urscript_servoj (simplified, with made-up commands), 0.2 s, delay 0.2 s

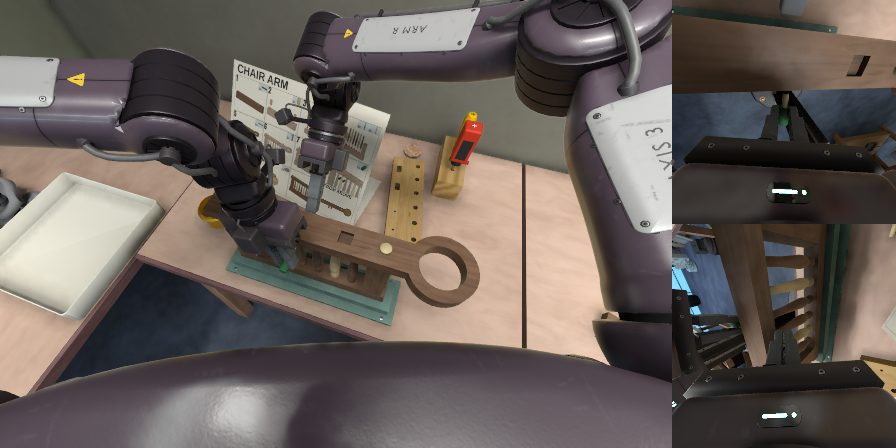R joints 106 2 -120 68 -71 65 85, 433 30 243, -60 23 -76, 71 -28 -64, 2. L joints 114 41 -108 129 -65 24 159, 319 74 252, -20 -20 -96, -36 -90 26, 13. Torso joints 810. Base. Camera 124 -1 685, 51 -2 -86, -4 -100 0
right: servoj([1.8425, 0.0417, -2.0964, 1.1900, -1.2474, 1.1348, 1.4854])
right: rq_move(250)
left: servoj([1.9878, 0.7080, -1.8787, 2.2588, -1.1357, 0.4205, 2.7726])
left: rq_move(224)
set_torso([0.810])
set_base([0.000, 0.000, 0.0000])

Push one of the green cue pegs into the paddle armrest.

right: servoj([1.8321, 0.0686, -2.0530, 1.2358, -1.2503, 1.0920, 1.5177])
right: rq_move(241)
left: servoj([1.9818, 0.6941, -1.8777, 2.2327, -1.1348, 0.4135, 2.7687])
left: rq_move(255)
set_base([0.000, 0.000, 0.0003])
